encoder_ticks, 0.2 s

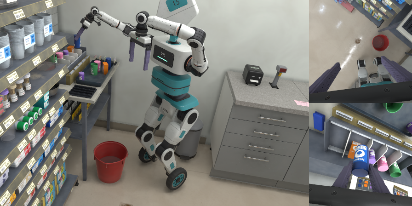R joints 89 92 -60 71 -103 85 6, 413 -746 276, 47 -26 -84, 50 87 1, 47. L joints 143 20 -113 80 -42 98 -128, 427 106 381, 0 0 -100, 0 -100 0, 128. Torso joints 326. Base. Camera 1307 1252 952, -59 -64 -49, -78 62 12
3055,3100,1369,2856,876,3012,2112,47,3670,2280,757,2953,1566,3167,596,128,326,0,0,2048

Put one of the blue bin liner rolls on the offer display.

3063,3057,1397,2783,784,3029,2157,42,3670,2280,757,2953,1566,3167,596,128,326,0,0,2048
